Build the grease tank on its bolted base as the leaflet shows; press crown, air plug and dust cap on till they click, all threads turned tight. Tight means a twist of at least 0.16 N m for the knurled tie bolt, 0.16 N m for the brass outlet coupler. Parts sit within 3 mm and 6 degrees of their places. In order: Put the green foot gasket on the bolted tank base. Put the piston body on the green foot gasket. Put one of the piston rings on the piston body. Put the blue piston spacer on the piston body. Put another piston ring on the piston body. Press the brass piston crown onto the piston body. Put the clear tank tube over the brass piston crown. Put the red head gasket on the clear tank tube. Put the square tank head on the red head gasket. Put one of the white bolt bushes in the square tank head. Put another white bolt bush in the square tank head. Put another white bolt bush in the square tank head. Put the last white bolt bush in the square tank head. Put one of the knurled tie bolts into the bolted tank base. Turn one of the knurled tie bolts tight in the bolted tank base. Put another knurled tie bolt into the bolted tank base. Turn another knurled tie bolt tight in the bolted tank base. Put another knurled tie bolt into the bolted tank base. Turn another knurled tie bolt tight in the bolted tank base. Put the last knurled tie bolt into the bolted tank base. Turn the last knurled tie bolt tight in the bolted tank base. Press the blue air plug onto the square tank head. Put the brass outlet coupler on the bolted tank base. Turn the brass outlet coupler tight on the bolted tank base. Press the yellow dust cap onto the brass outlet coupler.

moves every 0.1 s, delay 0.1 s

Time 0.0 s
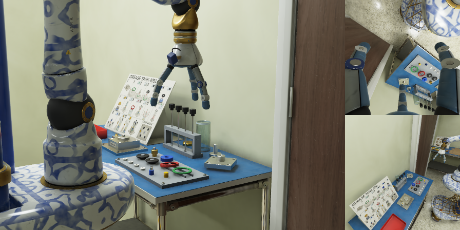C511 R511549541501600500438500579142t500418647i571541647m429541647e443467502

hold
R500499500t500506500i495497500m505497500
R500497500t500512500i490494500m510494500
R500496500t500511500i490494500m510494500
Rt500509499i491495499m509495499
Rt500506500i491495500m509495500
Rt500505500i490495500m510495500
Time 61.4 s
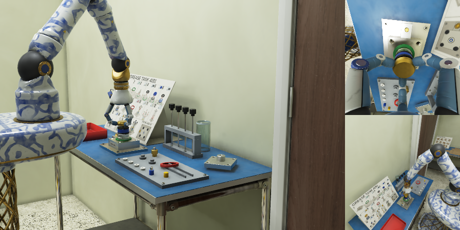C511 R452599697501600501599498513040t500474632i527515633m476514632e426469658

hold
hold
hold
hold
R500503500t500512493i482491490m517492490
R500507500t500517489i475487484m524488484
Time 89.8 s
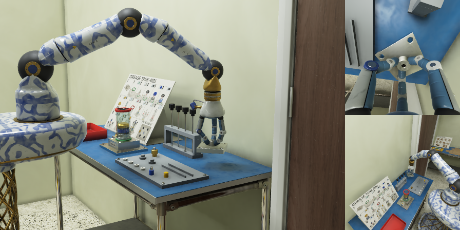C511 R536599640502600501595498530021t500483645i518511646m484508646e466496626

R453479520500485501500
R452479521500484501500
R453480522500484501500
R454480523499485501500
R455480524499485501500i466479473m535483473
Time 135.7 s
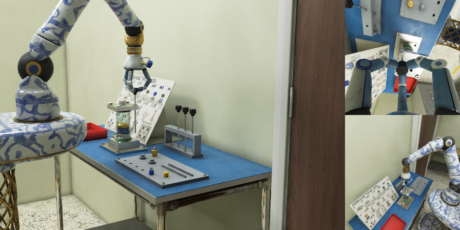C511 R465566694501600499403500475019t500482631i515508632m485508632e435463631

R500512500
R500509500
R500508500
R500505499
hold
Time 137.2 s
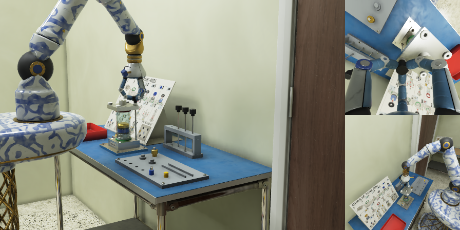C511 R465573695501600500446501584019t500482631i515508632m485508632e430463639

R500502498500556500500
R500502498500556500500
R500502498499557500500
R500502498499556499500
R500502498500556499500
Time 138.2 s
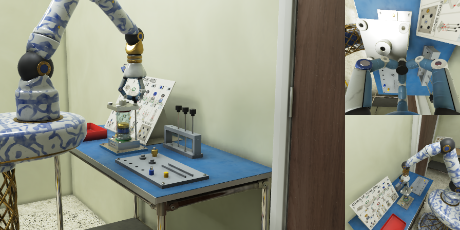C511 R466572695502600500600499509019t500482631i515508632m485508632e420461648

R499502499500556500500
R499502499500555499500
R499502499500557499500e494501507
R499502499500557500500
R499502500499556500500
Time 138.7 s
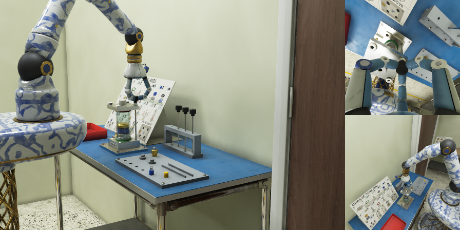C511 R466572695502600500547499412019t500482631i515508632m485508632e416462652

R499502500499557500500
R499502500500553499500
R500502500500532499500
R500502500
hold
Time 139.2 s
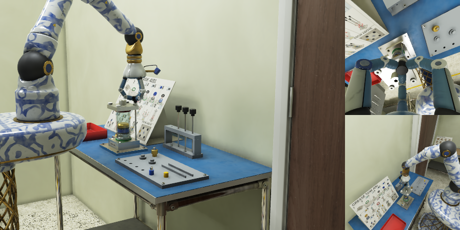C511 R466572694502600499458500409019t500482631i515508632m485508632e412462656

hold
Rt500509495i488492492m512493492
Rt500499500i499500500m501500500
R500502500500499500500i501500500m499500500
R500502500500496500500t500498500i501501500m499501500
R501502500500486501500t500498500i501501500m498501500
R501502500500475501500t500497500i502501500m498501500
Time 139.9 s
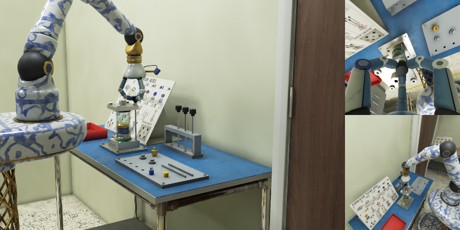C511 R466573694501600499462500407022t500480632i516509632m483509632e412462656

R500501501500461500500t500495500i506504500m495503500
R500500500500450500500m495504500
R500499500500446501500t500498501m497503501
R500499500500444501500
R500499500500444501500
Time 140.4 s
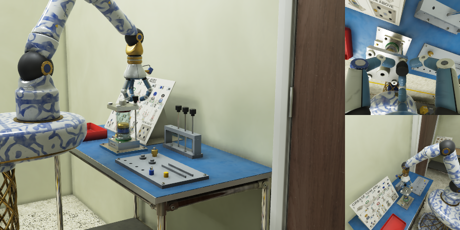C511 R466573695501600499546498411035t500475632i522512632m478513632e416462653

R499500500500445501500
R500500500500445501500
R500500500500444501500
R500499499500444501500
R500499499500445501500
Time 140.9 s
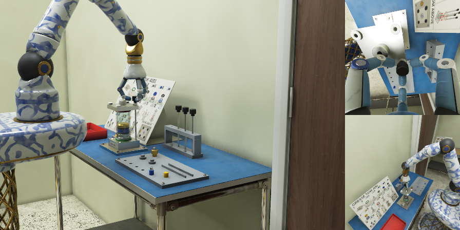C511 R466573695501600499600499499035t500475633i522513632m478513633e421462649

R500500500500445501500
R500500501500444501500
R500500500500445501500
R500500499500445501500
R500500500500445501500
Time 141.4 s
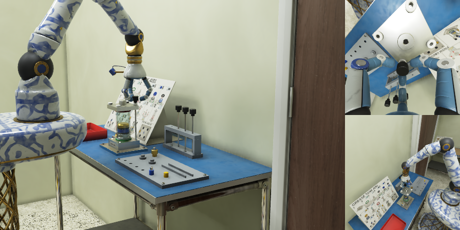C511 R466573695501600499549501587035t500475633i522513632m478513633e425462644

R500500500500444501500
R500500500501445501500
R500500500501445501500
R500499500500445500500
R500499500500444500500
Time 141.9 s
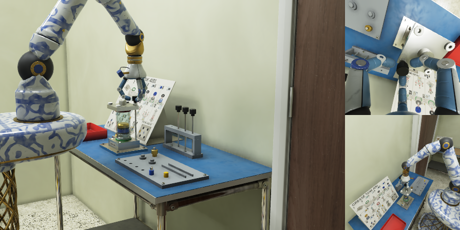C511 R466573695501600499446501584035t500475633i522513632m478513633e430463640

R500500499500445500500
R500500500500445501500
R500500500500445501500
R500499500500449500500
R500499499500469500500
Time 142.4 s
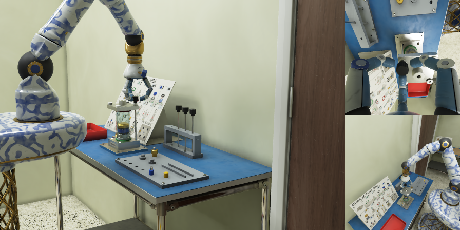C511 R466573695501600499400501494035t500475633i522513632m478513633e436465635

R500500500500489500500
hold
hold
Rt500504500i498499500m503498500
Rt500507500i496498500m504497500
R500500500500501500500t500506500m505497500
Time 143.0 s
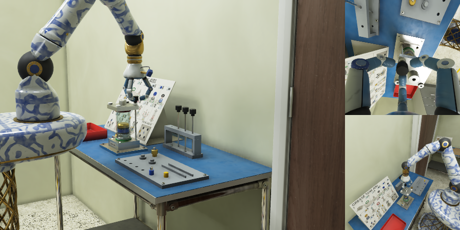C511 R466573695501600499403501475034t500476633i522513632m479513633e438466634

Rt500504500i496498500m505497500
R500499500500502500500t500498500i496498500m505497500
R499499500500504500500i496498501m501500500
R499500499500511500500i496497500m500500499
R500500499500522500500t500500499i500499500m502499499
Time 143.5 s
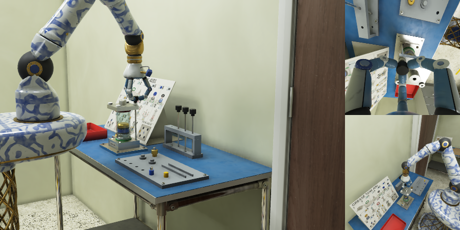C511 R465573695501600499402501479023t500479633i516510633m484509634e437466634

R500500500500537500500t500507496i492495494m511494493
R501500500500549499500t500514492i484491487m519489486
R501500500500555499500t500518488i477488479m524485478
R501500500500556500500
R501500500500555500500i478488480
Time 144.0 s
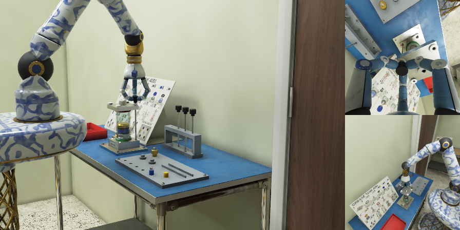C511 R465573695501600499415502552019t500482631i515508632m485510632e433464638

R501500500500556499500t500516489e492498506
R501500499499556499500
R501500499500556500500
R501500499500556500500
R501500499500556500500
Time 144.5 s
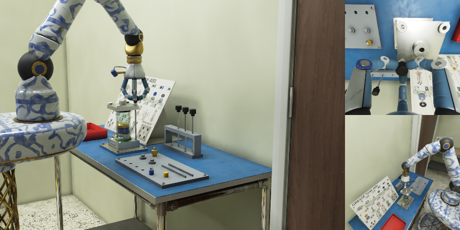C511 R465573695501600499505501600019t500482631i514508632m485510633e428462642

R501500499499556499500
R500500498499556499500
R500500498500556499500
R500500498500555500500
R500500498500556500500
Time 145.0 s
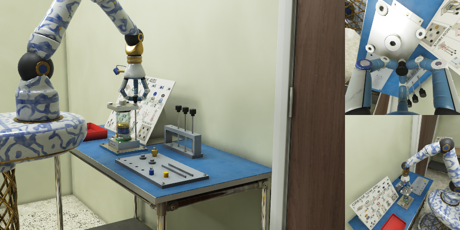C511 R466573695502600499591499542019t500482631i514508632m485510633e423462646

R500500498500556499500i479487481m525485477
R500500498500556499500
R499500498500555499500
R499500499500555499500
R499500499499556500500
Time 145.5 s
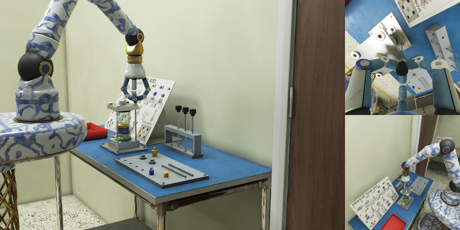C511 R466573695501600499586499448019t500482631i514508632m485510633e418462651

R499500499499556500500
R499500499500556499500
R499500499500556499500
R500500500499552499500
R500500500499532499500
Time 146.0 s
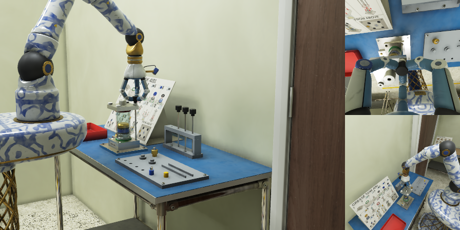C511 R466573695501600500483500401019t500482631i514508632m485510633e414462655

hold
Rt500515490i480489483m524487479
Rt500511493i485491488m520489484
Rt500508495i488493491m515492489
Rt500503499i496497498m506497497
Rt500499500i500500501m500500501
R499501501500498500500i501501500m499500500
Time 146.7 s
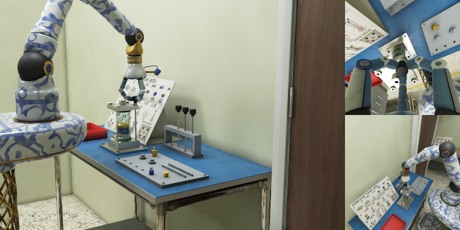C511 R466573694501600499457500410019t500482631i514508632m485510633e412463657

R499501501500495500500t500498500i501501500m498501500
R500501500500486500500t500498499i502501499m498501499
R500501500500475500500t500494500i505503500m494503500
R500500500500461501500t500496501i506503500m495502500
R500499500500450501500t500497501
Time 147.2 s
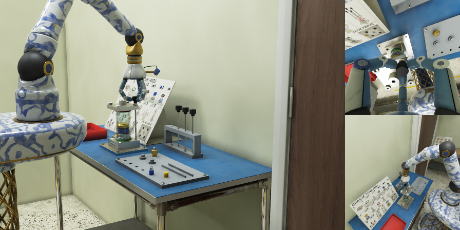C511 R466573695501600499478499403027t500478631i517510632m482511633e413463656

R500500499500446501500i502501500
R500500499500445501500
R500499500500444501500
R500499500500444501500
R500500500500445501500
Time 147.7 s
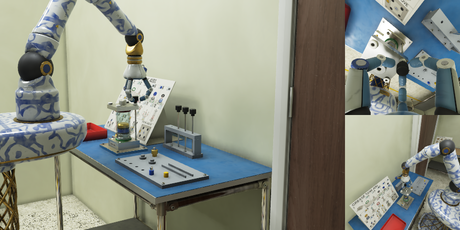C511 R466573695501600499572498431034t500475632i522513632m478513633e418462652

R500500500500445501500
R500500500501444501500
R500499499501445501500
R500499499500445501500
R500500500500444501500
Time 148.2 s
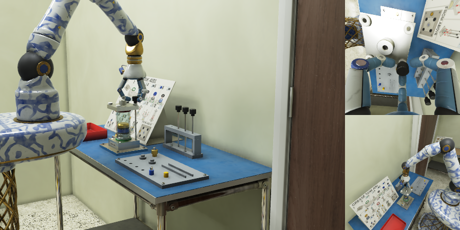C511 R466573695501600499595499530035t500475632i522513632m478513633e422462647

R500500500500445501500
R500500500500445500500
R500500500500445500500
R500500500500445501500
R500499500500445501500e513503490
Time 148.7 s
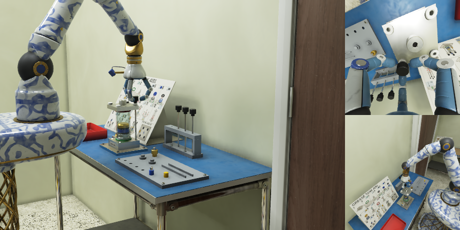C511 R466573695502600499529500596035t500475632i522513632m478513633e427462643

R500499500500444501500
R500500500500445501500
R500500500500444500500
R500500500500445500500
R500500499500445501500
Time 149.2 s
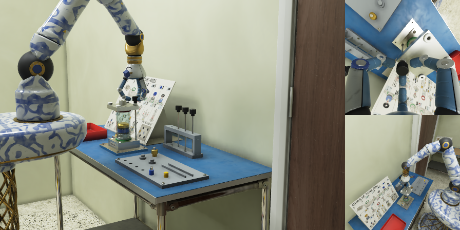C511 R466573695501600499422502563035t500475632i522513632m478513633e433464638

R500499500500445501500
R500499500500448501500
R500500500501468500500
hold
R500500500500499500500
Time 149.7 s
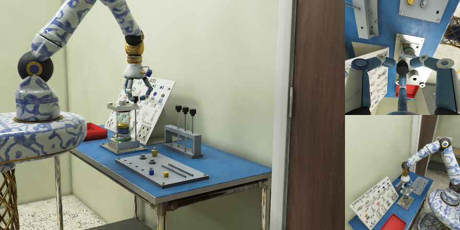C511 R466573695501600499403501476035t500475632i522513632m478513633e438466633

hold
Rt500503500i498499500m503498499
Rt500505500i496498500m505497499
Rt500505500i496498500
Rt500504500i496498500m504497500
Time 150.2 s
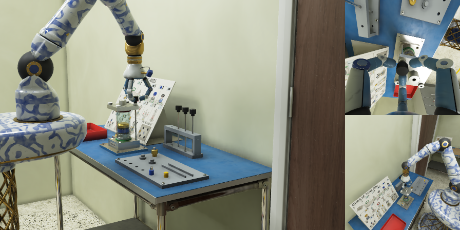C511 R466573695501600499403501475030t500478632i520512633m480512633e439466633

R500499500500501500500i496497500m504498500
R500499500500502500500t500503500i496497500m504498500
R500500499500504500500t500498500i496497500m499500500
R500500499500511500500t500502498i495497497m505497497
R500500500500522500500t500510493i486493489m515491489
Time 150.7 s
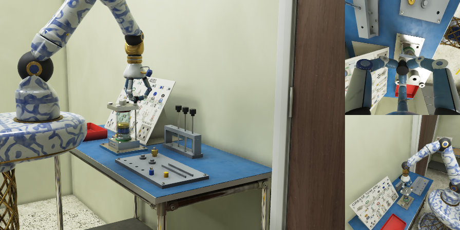C511 R466573695501600499402501479022t500481633i516509633m484510633e438466633

R500500501500537500500t500516489i480490482m522487481
R500500500500549499500t500514491i482491485m519488484
R500500500500555499500t500515490i480490483m521487482
R500500500500556500500t500516489i479489481m523486479
R500500500500556500500
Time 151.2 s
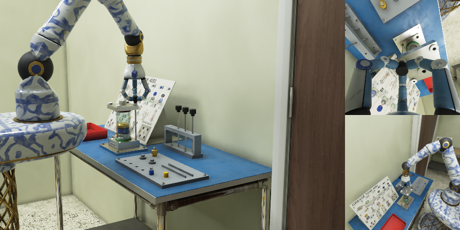C511 R465573695502600499414502552019t500482631i514508632m485509632e433464637

R500500500499555500500
R501500500499556500500
R501500499500555499500
R500500499500556499500
R500500499500557500500
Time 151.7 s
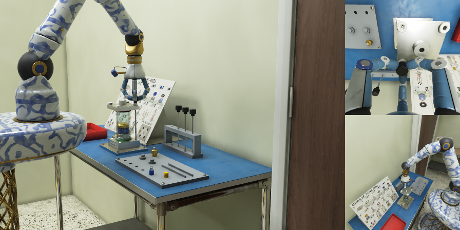C511 R465573695501600499505501600019t500482631i514508632m485509632e428462642

R500500499500556500500
R500500499499556499500
R500500499499555499500
R500500498500555499500
R500500498500556499500
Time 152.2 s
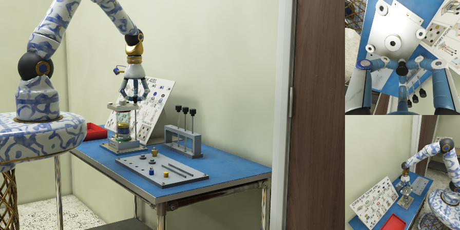C511 R466573695501600499591499542019t500483631i514508631m485509632e423462647

R500500498500555500500
R500500499500556500500i478489481m523485478
R499500499500556499500
R499500499499556499500
R499500499499555499500
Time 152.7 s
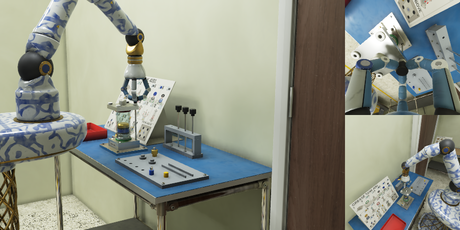C511 R466573695501600499579499439019t500483631i514508632m485509632e418462651

R499500499500556499500e493500505
R499500499500556499500
R499500499500556499500
R499500500499552499500
R499500500499532500500
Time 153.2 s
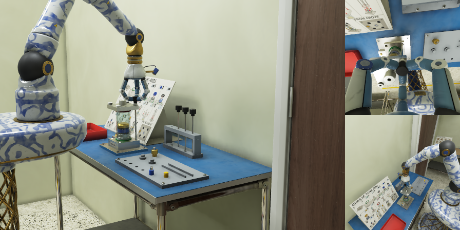C511 R466573695501600500484500401019t500482631i514508632m485509632e414462655

R499500500500510500500m522484478
hold
hold
Rt500508495i488494492m513491491
Rt500501500i499500500m501500500
R499500501499498500500t500499500i501500500m499500500
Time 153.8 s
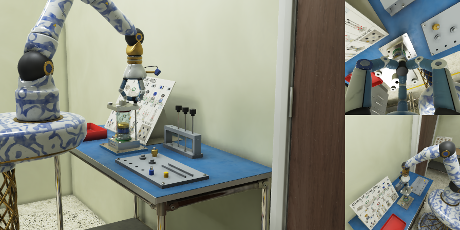C511 R466573695501600499456500410019t500482631i514508632m484509632e413463656

R499501501499495500500t500498500i501501500m499501500
R500501500500485500500t500498500i501501500m498501500
R500501500500474500500t500497500i501501500m498501500
R500500501500460500500t500494500i506503500m495503500
R500500500500449501500t500496501i506503500m496502500
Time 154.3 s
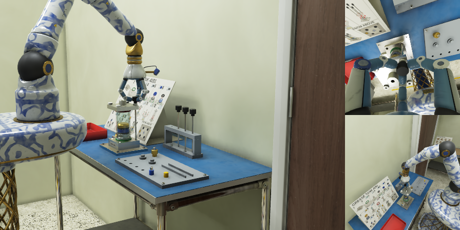C511 R466573695501600499485499401026t500479632i517510632m482511633e414463656

R500500499500445501500
R500499499500445501500i502501500
R500499500500445501500
R500500500500444501500i499500500
R500500500500445501500
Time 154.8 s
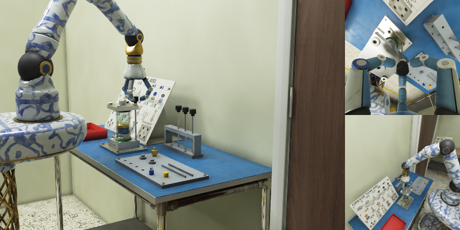C511 R466573695501600499579498439034t500475633i522513632m478513633e418462651

R500499500500445501500
R500499500500445501500
R500500500500444501500
R500500499500444501500
R500500499500445501500
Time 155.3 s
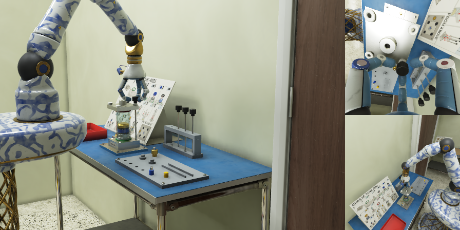C511 R466573695502600499591499541034t500475633i521513632m478513633e423462647

R500500500500445501500
R500500500500445501500
R500499500500445501500
R500499500500445501500
R500500500500445501500
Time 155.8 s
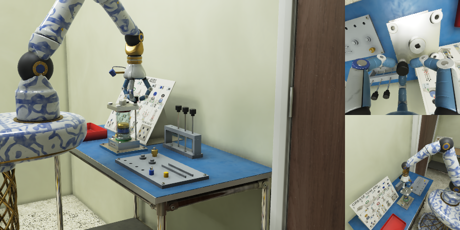C511 R466573695501600499507501600034t500475633i521513632m478513633e427462643

R500500500500445501500
R500500500500445500500
R500500499501445500500
R500499499500445501500
R500499500500445501500
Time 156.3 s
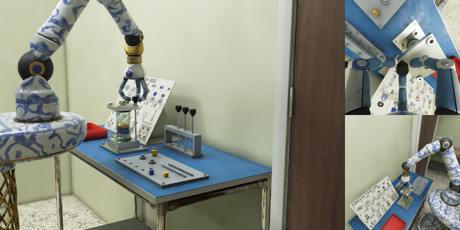C511 R466573694502600499416502554034t500475633i521513632m478513633e432464638

R500500500500444501500
R500500500500449500500
R500500500500469500500
R499500500500490500500
hold
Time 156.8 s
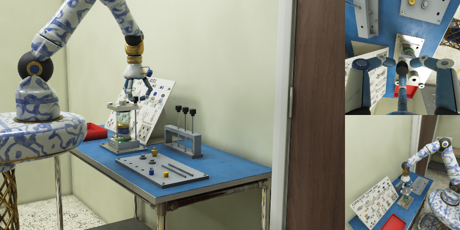C511 R466573694501600498403501475034t500475633i521513632m478513633e438466634

hold
Rt500503500i498498500m502499500
Rt500505500i496497500m504497500
Rm504497500
R500499500500501500500t500504500i496498500m504497500
R500499500500502500500t500498500i496498500m505498500
